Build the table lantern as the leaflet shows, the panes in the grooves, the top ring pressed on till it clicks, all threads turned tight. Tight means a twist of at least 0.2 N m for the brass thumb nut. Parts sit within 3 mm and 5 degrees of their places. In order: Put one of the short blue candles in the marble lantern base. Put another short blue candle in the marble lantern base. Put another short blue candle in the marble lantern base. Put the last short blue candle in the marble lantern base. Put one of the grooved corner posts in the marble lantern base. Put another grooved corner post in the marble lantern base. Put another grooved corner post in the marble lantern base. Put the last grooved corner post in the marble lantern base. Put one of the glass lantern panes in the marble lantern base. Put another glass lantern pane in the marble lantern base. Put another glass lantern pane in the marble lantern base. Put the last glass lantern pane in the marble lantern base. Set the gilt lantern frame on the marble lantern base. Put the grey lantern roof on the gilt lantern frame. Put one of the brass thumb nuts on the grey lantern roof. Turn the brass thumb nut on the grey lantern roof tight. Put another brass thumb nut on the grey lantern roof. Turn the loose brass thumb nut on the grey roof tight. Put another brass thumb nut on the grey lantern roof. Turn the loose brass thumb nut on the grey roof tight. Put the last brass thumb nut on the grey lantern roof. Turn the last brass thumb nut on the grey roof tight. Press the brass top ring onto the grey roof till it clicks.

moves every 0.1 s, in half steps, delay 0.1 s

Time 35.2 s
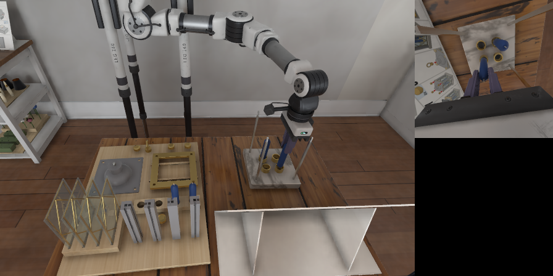C542 R565629380501600499493501600020e527561462

R499524498
R500524500
R500522500
R500514500
hold
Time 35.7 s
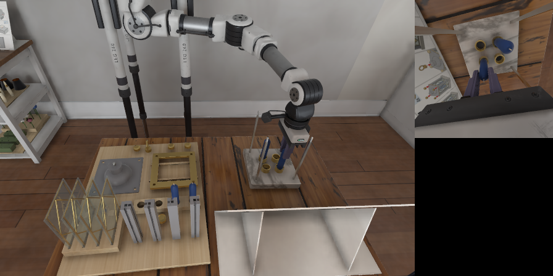C542 R565635380502600499492501600020e527564462

hold
R500510500501500502513
hold
hold
hold
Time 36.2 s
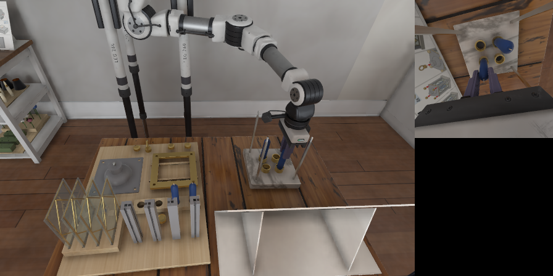C542 R565635380502600499492501600020e527564462

hold
hold
R500498500
hold
hold
R500476500
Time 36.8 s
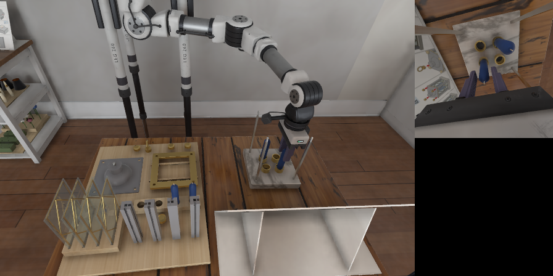C542 R565636380502600500492500600033e527565462

R500448500500500500505
R493418497499498498500
R483402492500496500500
R461396482500492500500
R440402471500488500500
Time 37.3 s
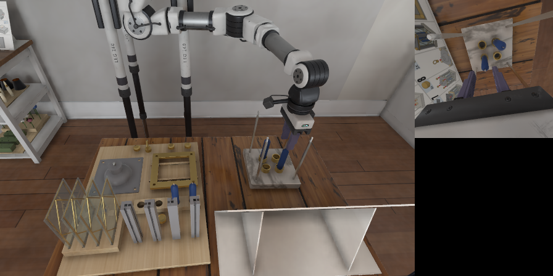C542 R563619379502600499490501600038e527557463

R424416467500484500500
R416430462501482502500
R406462457501480502500
R395492452499478503500
R393524451498478501500
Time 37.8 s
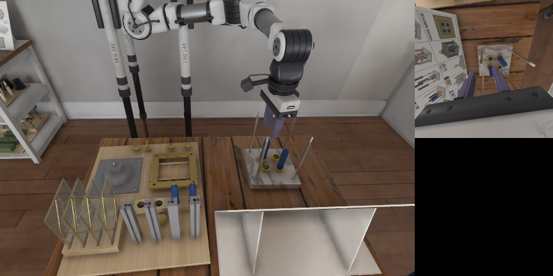C542 R541602370502600500475500597038e525546460

R394542450498478501500
R395554452500480500500
R395556452500480500500
R394556453499478503500
R396556453499478503500
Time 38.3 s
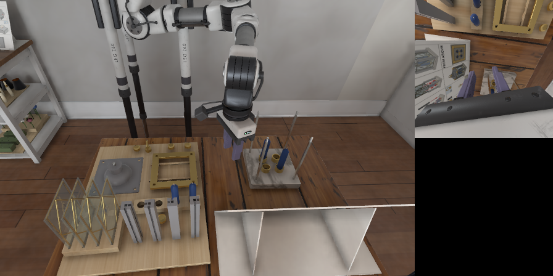C542 R514614358501600500458501591038e522548449

R400554456498480501500
R409550459498482501500
R432546469498486501500
R458542481500492500500
R480528491500496500500
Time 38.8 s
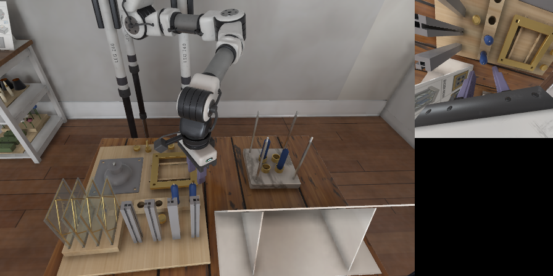C542 R492627349500600500444500583038e517554436

hold
hold
R500500500
hold
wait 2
R500524500
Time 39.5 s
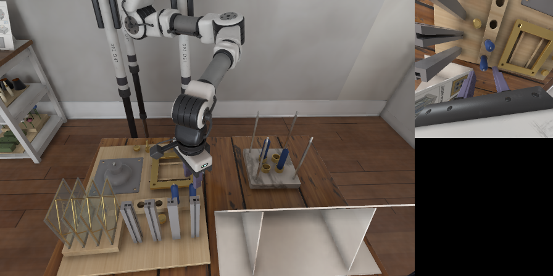C542 R490629348500600500443500582038e516556434

R500546500
R500560500
R500552500498500501500
R500532500
hold
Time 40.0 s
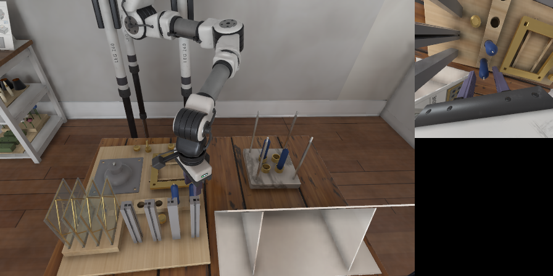C542 R490639348499600500443500582038e516561433

R500500500
R498500501500500500462
R500500500
hold
hold
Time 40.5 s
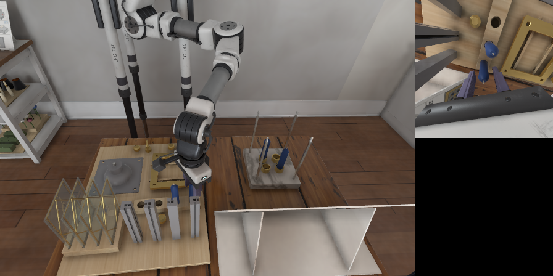C542 R490641348499600499443500582038e516562433

hold
hold
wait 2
R500480500
R500458500
R500432500
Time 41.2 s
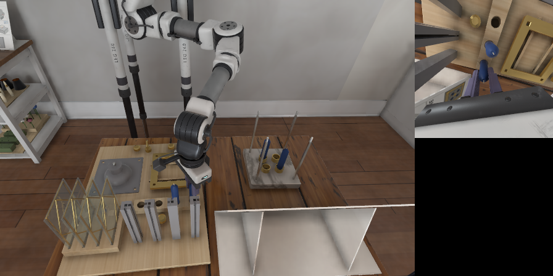C542 R490640348499600499443500582020e516562433

R504418502
R523408511
R545406524
R570408537
R587410545
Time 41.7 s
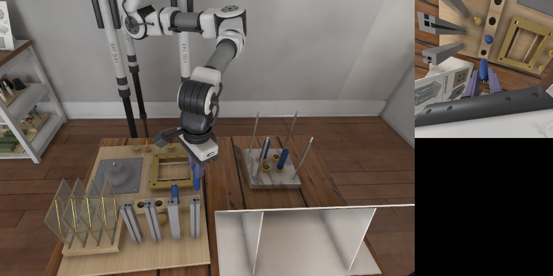C542 R495619350499600499443501582020e518551438

R594412550
R594412550
R594414550
R594414550
R597420551
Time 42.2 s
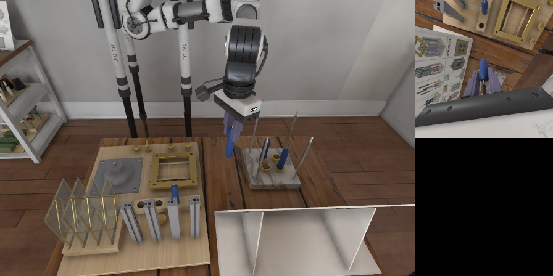C542 R518597362499600499443501582020e522541453

R599430554
R599460554
R594494550
R572540538
R548576525
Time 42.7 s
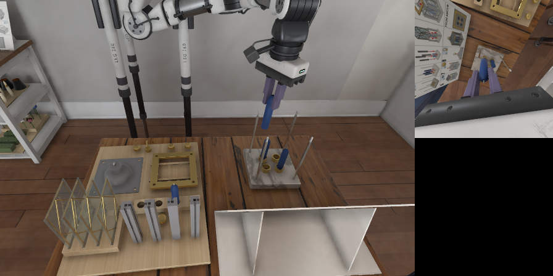C542 R543583375499600499443501582020e523537463

R530608514502500499500
R521626511
R517634508
R516630507
R510612505
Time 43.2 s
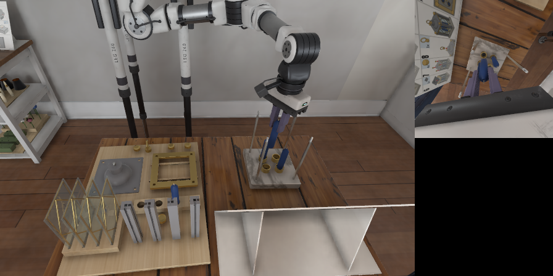C542 R551610379500600500443500582020e526550466

R504588502
R500550500
R500520500
hold
hold
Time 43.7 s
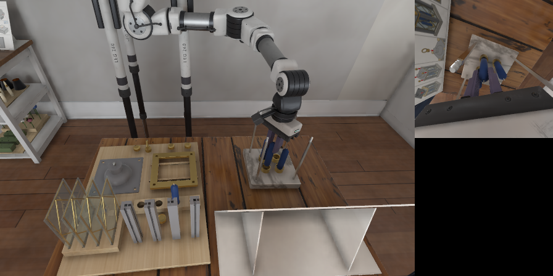C542 R553628379500600499443500582020e527559466

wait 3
R500510500498500501500
R500522500
R500528500
R500524500
R500522500
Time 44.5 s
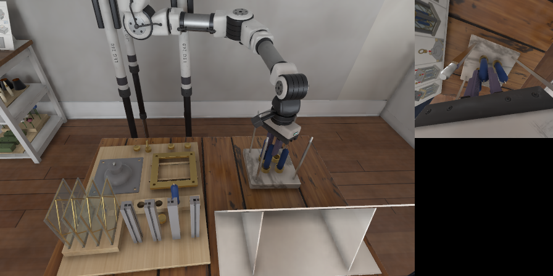C542 R553632380499600499443501582020e528561466

R500522500
R500516500
hold
hold
R500500500500500500513
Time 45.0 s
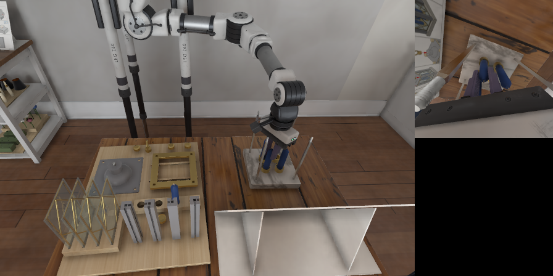C542 R553636380499600498443501582020e528563466

hold
hold
hold
hold
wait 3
R500472500
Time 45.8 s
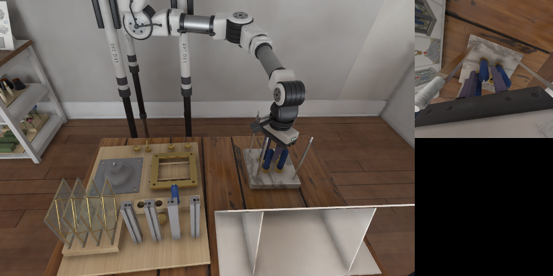C542 R553636380499600499443501582033e527563466

R500440500500500500505
R497402499
R494382499
R484374493
R471382487
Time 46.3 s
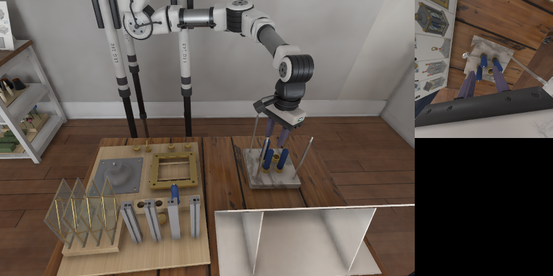C542 R552616379500600498443501582038e527554467

R448414476
R424448464500500500500
R401486453
R387510445
R378532443
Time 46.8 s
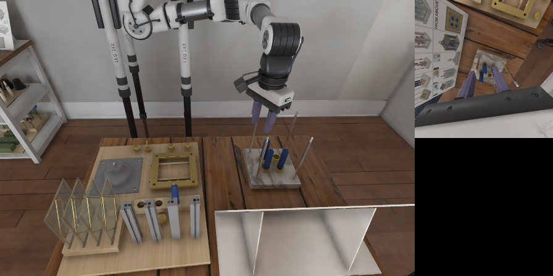C542 R534601371500600498443501582038e525544463

R379546445
R382554446
R384554445
R382552446500502500500
R383554447
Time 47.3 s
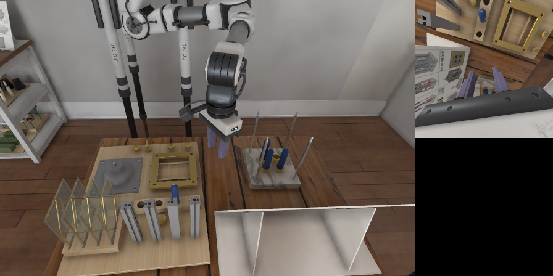C542 R504612358499600499443500582038e522547449

R387552450
R396552453500500500500
R424552464
R454554479
R480536491
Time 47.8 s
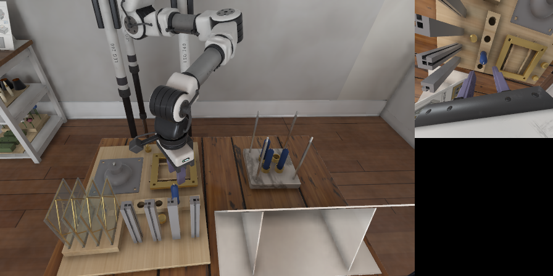C542 R479626347500600500444500583038e514553431

R493516497
hold
hold
R500500500
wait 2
R500522500
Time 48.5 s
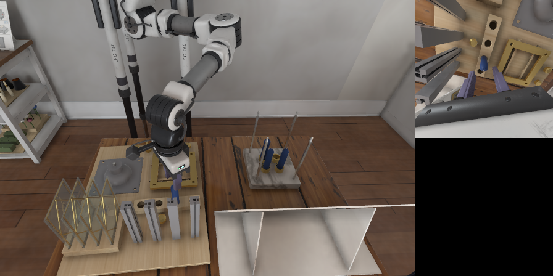C542 R477629346499600499444500583038e513555429

R501546502
R501558502
R500550500
R499530498
R500512500
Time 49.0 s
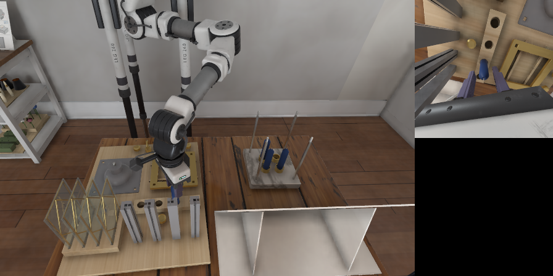C542 R477640346499600499444500583038e513560428

hold
R500500500500500500462
R500500500
hold
hold
hold
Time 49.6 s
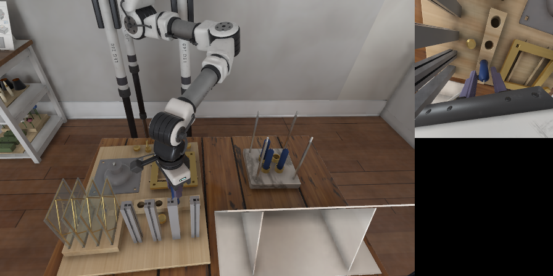C542 R477641346499600499444500583024e513561428

hold
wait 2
R500480500
R500458500
R500434500
R504424502
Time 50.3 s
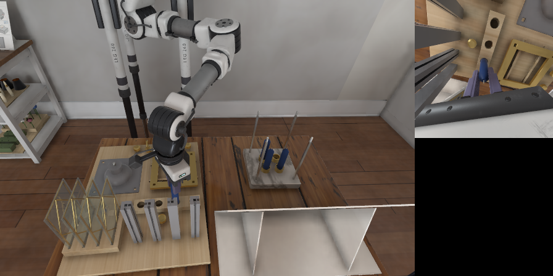C542 R477635347499600499444500583020e513559428

R521422511
R542430523
R572442538
R597452551e534482571
R611458559
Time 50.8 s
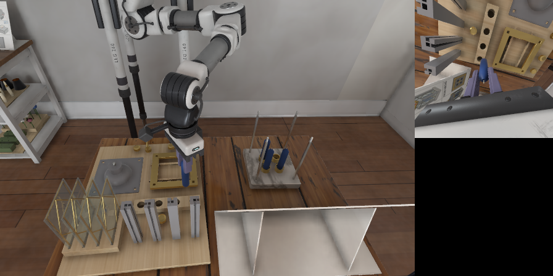C542 R488618352499600499444500583020e516550436

R613458562
R611456563
R613456562
R612456560
R613458562
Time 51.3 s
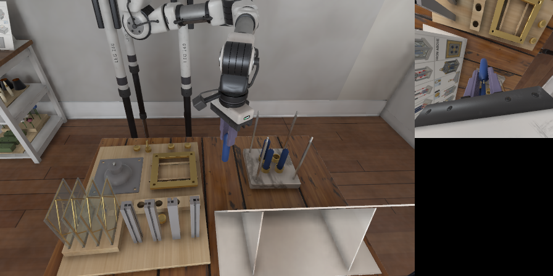C542 R517607367499600499444501583020e524545456

R613468562
R616478563
R617492564
R614502564
R603508557
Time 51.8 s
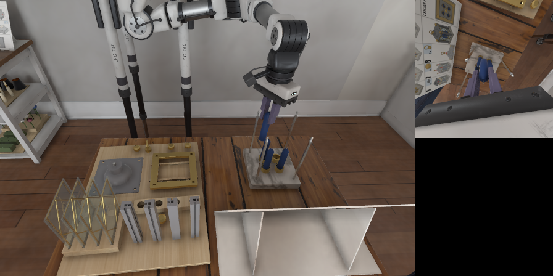C542 R546601383500600499444501583020e526544470

R584512545
R558528530
R535550519
R521582511
R513602506
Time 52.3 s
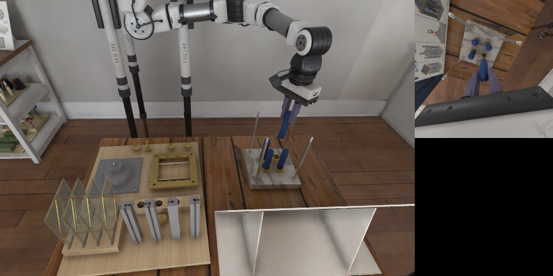C542 R563608391500600499444501583020e527548475

R507602503
R503584501
R500550500
hold
hold
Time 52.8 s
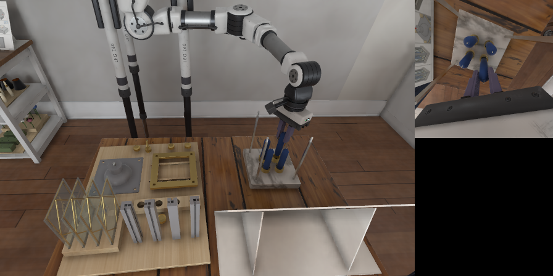C542 R564628392500600499444501583020e528559475

hold
R500500500
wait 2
R500512500
R498522501
R498528501
R501524502
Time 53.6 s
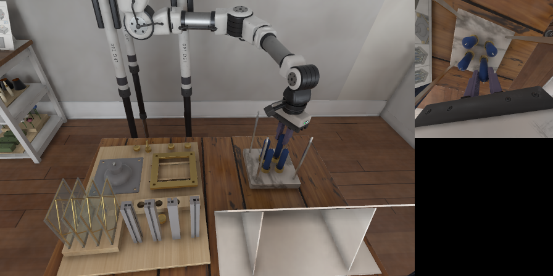C542 R564631392500600499444501583020e528560475

R500524500
R500524500
R500516500
hold
hold
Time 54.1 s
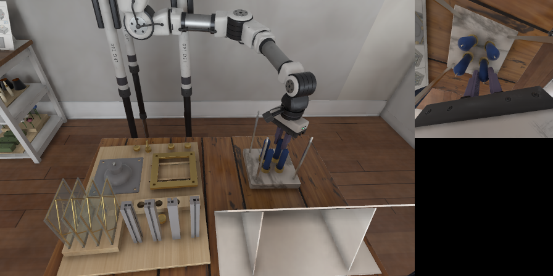C542 R564636392500600499444501583020e528563474

R500502500498498501513
hold
R500502500500500500500
hold
hold
hold
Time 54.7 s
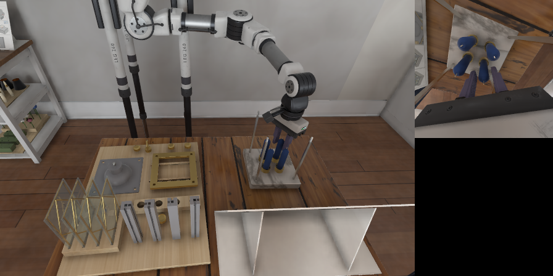C542 R564636392500600499443501582033e528563475

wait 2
R500474500
R499446498500500500507
R492418495
R481406488500502500500
R457402472500506500500
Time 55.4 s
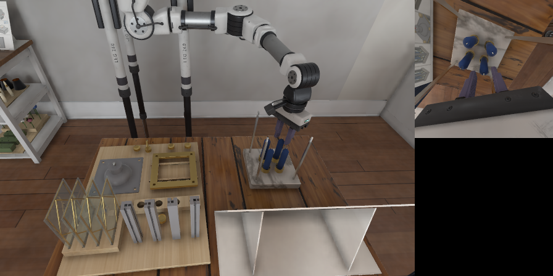C542 R564627392500600498443501582039e528558475

R436410457500508500500
R419420444500510500500
R411428439500512500500
R403452433501514502500
R396478430501514502500
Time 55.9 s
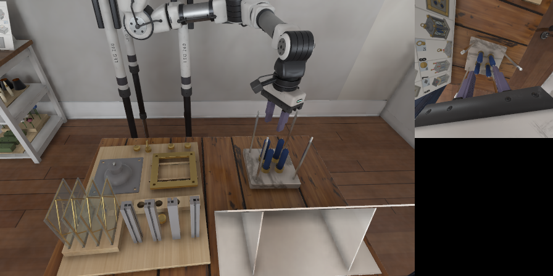C542 R547605381501600498449502586040e526546470

R391498426500514500500
R391506426500514500500
R391512426500514500500
R391516426500514500500
R391516426500514500500
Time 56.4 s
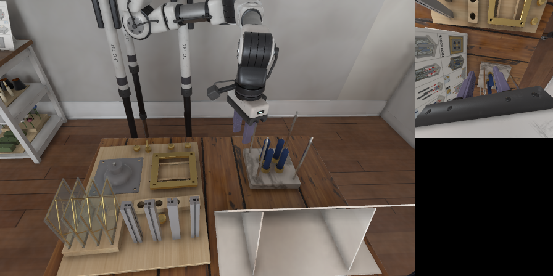C542 R520603363500600499460501592040e523544454

R391514429500514500500
R391514429500514500500
R390514427500514500500
R391516426499514503500
R391516426498514501500
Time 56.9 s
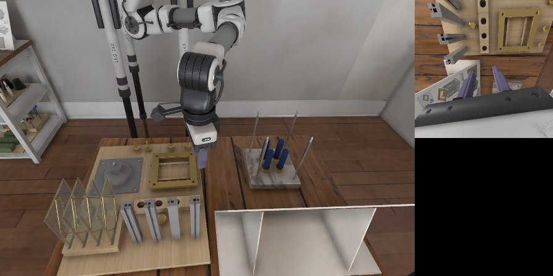C542 R492607345500600500472500596040e514546433

R392516428500514500500
R391514429500514500500
R397514432500514500500
R409512439500512500500
R433510456500508500500
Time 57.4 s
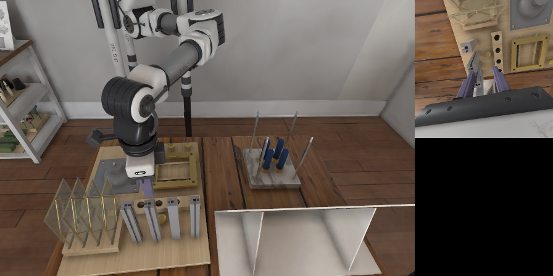C542 R464611327500600500484500599040e497550412

R457510472498506501500
R482506485
R494502494
hold
R498500501
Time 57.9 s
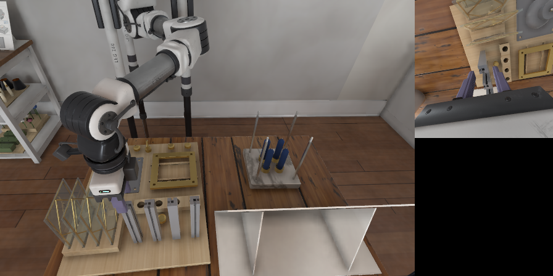C542 R454613320499600500489500599040e488552404

hold
hold
hold
R501516497
R501534497
R501548497499502498500
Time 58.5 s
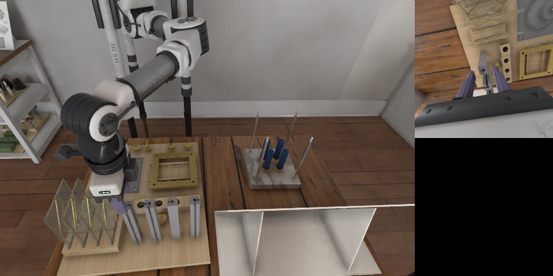C542 R454614320499600499489500599040e488552404

R499550498
R500546500
R500536500
R500522500
hold
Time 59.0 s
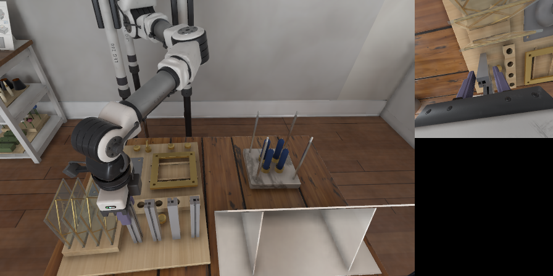C542 R454625320500600499490501599040e488558404

hold
R500498500500500500460
hold
hold
hold
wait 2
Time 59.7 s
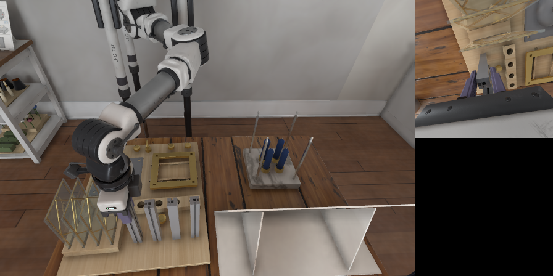C542 R454626320500600499490501599022e488558404

hold
hold
R500482500
R500460500
R500440500
R501430502
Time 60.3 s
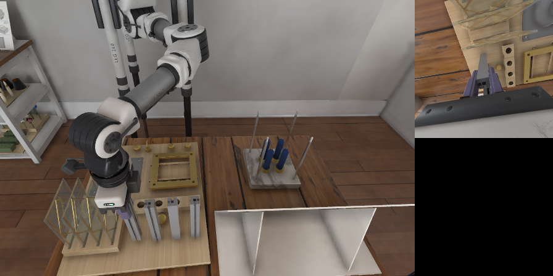C542 R454621320500600499490501599022e488557404

R501408502
R503386501
R504370502
R508368509
R520378521
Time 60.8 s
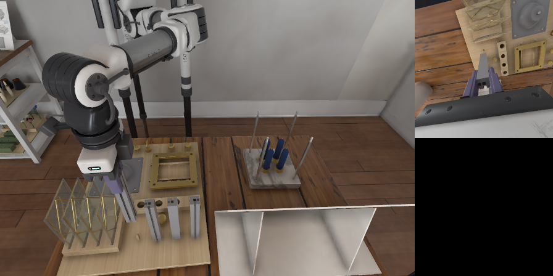C542 R454594320500600499490501599022e487545405

R538396535
R563424557
R582448576501502502500
R594468588
R596476591500502500500
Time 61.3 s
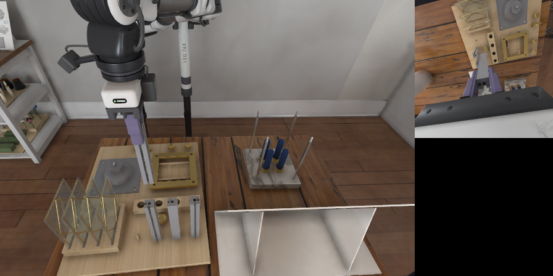C542 R468574333500600499491501600022e495533416

R597482593500502500500
R597482593
R597482593503502501500
R599480592502504499500
R599480592
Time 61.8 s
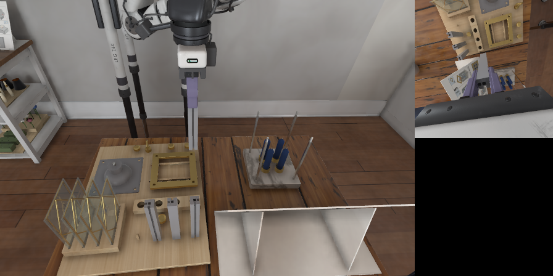C542 R493569356500600499492501600022e513530441

R598482595500502500500
R597482593
R597482593500502500500
R596480591
R594480592502502499500
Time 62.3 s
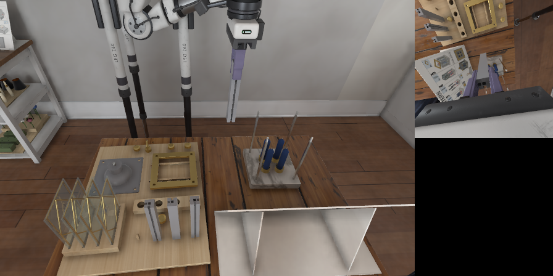C542 R518564380500600498495502600022e521530465

R593482591503502501500
R587486585
R570498568500502500500
R550516547
R526540524
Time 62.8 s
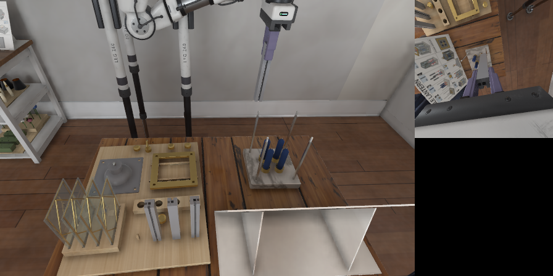C542 R539562399500600499496501600022e523532483

R511554510e504516518
R501540502e498498513
R500516500e494486506
Re495488503
hold
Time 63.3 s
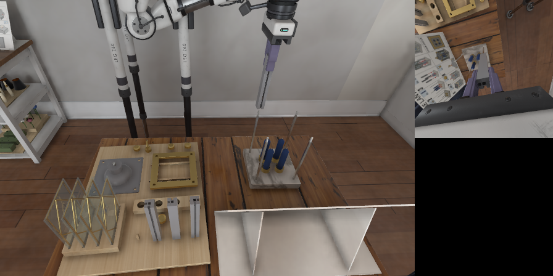C542 R542570402500600499496501600022e523534488

hold
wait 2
R499510498500502500500
R498520497
R499524498
R499524498502500499500
